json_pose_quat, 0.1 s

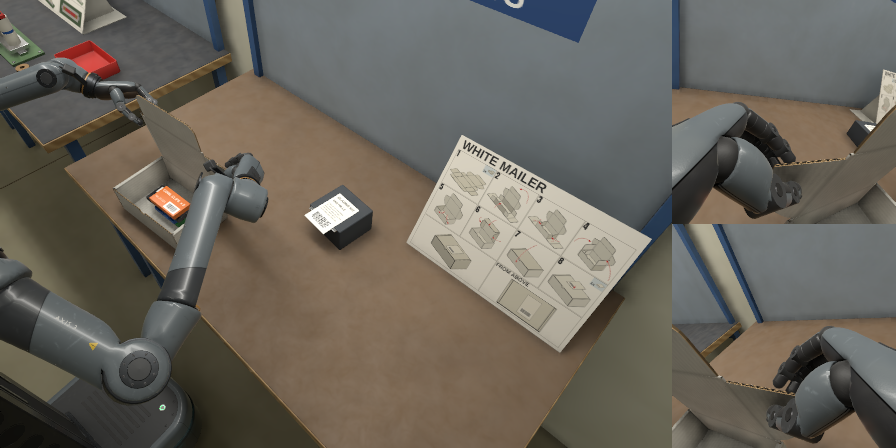R 568 -193 1047, -7 81 -58, 100 9 0, 18, tips 17 30 123, 25 65 124, 6 65 125, -14 63 121. L 579 125 1045, -14 -81 -57, -99 17 0, 19, tips 17 -29 124, 25 -64 125, 6 -65 124, -14 -62 121. Base. Camera 118 -870 1811, 49 39 -78, 61 -79 0
{"right": {"position": [0.568, -0.193, 1.047], "rotation": [0.340, -0.601, -0.655, -0.309], "gripper": 0.018, "thumb": [0.017, 0.030, 0.123], "index": [0.025, 0.065, 0.124], "middle": [0.006, 0.065, 0.125], "ring": [-0.014, 0.063, 0.121]}, "left": {"position": [0.579, 0.125, 1.045], "rotation": [0.353, 0.572, -0.677, 0.299], "gripper": 0.019, "thumb": [0.017, -0.029, 0.124], "index": [0.025, -0.064, 0.125], "middle": [0.006, -0.065, 0.124], "ring": [-0.014, -0.062, 0.121]}, "base": [0.000, 0.000, 0.000]}

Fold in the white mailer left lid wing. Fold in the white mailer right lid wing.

{"right": {"position": [0.567, -0.186, 1.042], "rotation": [0.340, -0.601, -0.654, -0.309], "gripper": 0.012, "thumb": [0.017, 0.032, 0.123], "index": [0.025, 0.061, 0.124], "middle": [0.006, 0.060, 0.125], "ring": [-0.014, 0.061, 0.121]}, "left": {"position": [0.577, 0.118, 1.041], "gripper": 0.011, "thumb": [0.017, -0.033, 0.124], "index": [0.025, -0.060, 0.125], "middle": [0.006, -0.060, 0.124], "ring": [-0.013, -0.059, 0.121]}}
